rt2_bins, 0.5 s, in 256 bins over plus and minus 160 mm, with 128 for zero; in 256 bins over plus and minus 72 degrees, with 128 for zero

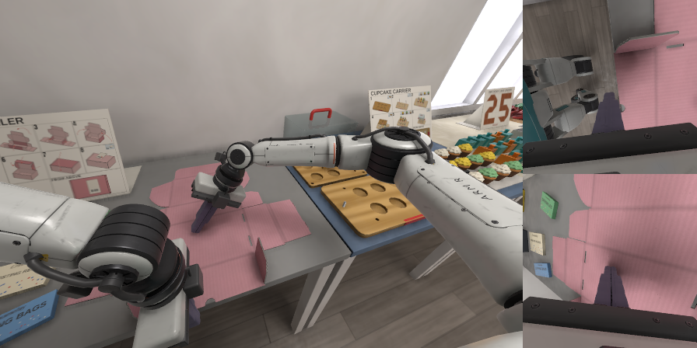R 502 60 22, -1 58 -82, 1 -82 -58, 0. L 288 71 20, 0 0 -100, 100 1 0, 0. Base. Camera 151 -25 440, 77 -24 -59, -29 -96 0

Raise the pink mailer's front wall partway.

0 127 128 120 128 128 128 245 141 128 123 128 128 128 255 128 128 128
